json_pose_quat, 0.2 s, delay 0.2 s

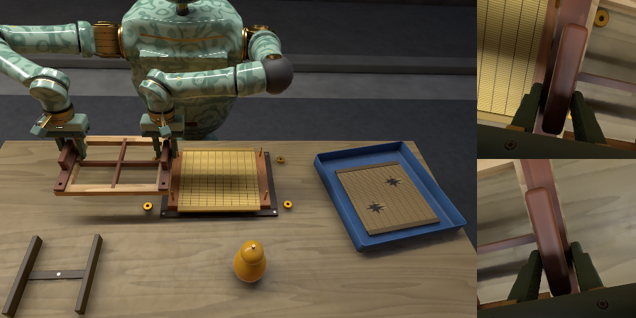R 415 -302 110, 18 -1 -98, -1 -100 1, 35. L 413 -46 108, 17 -1 -99, -1 -100 1, 35. Base. Camera 1026 94 800, -65 7 -76, 5 100 5
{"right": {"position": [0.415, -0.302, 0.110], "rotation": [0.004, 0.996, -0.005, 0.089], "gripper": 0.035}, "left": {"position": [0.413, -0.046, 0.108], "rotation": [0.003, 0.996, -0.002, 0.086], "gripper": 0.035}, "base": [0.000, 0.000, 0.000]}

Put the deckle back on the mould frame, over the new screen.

{"right": {"position": [0.415, -0.210, 0.110], "rotation": [0.000, 0.996, -0.004, 0.090], "gripper": 0.014}, "left": {"position": [0.414, 0.044, 0.108], "rotation": [-0.001, 0.996, -0.003, 0.085], "gripper": 0.014}}
